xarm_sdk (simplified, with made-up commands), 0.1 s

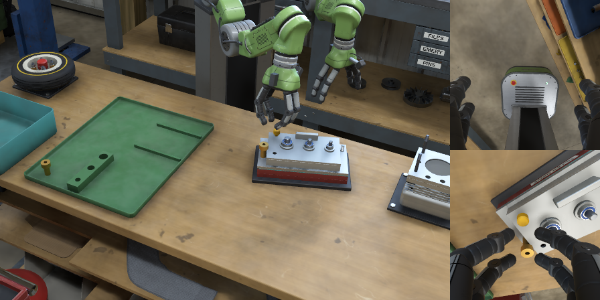R 517 -298 130, 14 -23 -96, 93 36 5, 23, tips 18 -20 147, 18 20 147, -18 20 147, -18 -20 147. L 386 46 54, 0 0 -100, 0 -100 0, 126, tips 18 74 147, 18 -74 147, -18 -74 147, -18 74 147. Base. Camera 1514 -1118 984, -67 45 -60, 54 84 2
right.set_servo_cartesian([516.5, -298.3, 130.3, 176.9, 15.1, 110.1])
right.set_gripper_position(156)
right.move_thumb(18.2, -19.6, 146.7)
right.move_index(18.4, 19.6, 146.8)
right.move_middle(-18.4, 19.9, 146.7)
right.move_ring(-18.4, -19.8, 146.6)
left.set_servo_cartesian([385.7, 45.9, 53.7, 180.0, 0.1, 0.0])
left.set_gripper_position(850)
left.move_thumb(18.4, 74.0, 146.6)
left.move_index(18.4, -74.1, 146.5)
left.move_middle(-18.4, -74.1, 146.5)
left.move_ring(-18.4, 74.1, 146.5)
base.move(0.0, 0.0, 0.0)

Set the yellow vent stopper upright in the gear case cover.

right.set_servo_cartesian([516.2, -300.5, 126.2, 178.8, 6.0, 107.8])
right.set_gripper_position(158)
right.move_thumb(18.2, -19.9, 146.4)
right.move_index(18.4, 19.3, 146.5)
right.move_middle(-18.4, 19.8, 146.3)
right.move_ring(-18.4, -19.5, 146.4)
left.set_servo_cartesian([385.7, 46.1, 53.7, 180.1, 0.2, 0.0])
